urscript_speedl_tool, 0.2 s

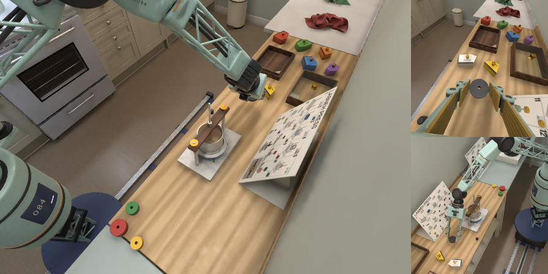R 194 717 719, 26 80 54, 91 -1 -42, 60. Base. Camera 1626, -3 83 56, 100 3 0

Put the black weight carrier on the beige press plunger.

speedl(in_tool([-0.007, -0.038, -0.225, -0.03, 0.00, 0.04]), a=5)
rq_move(184)
set_base([0.000, 0.000, 0.00])
